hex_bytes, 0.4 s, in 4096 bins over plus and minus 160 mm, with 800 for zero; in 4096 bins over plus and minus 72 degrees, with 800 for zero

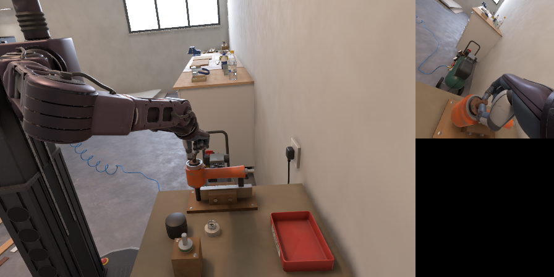R -69 358 658, 0 100 0, 36 0 93, 1, tips 14 28 92, 15 47 94, 5 37 53, -8 34 48, -18 33 43. Base. Camera 524, -4 41 91, 100 9 0

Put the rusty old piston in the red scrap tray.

80E7FD7A5800800800FFF8008008007FF7FA7F080180D7EE8008008007FB80C7F9800800800
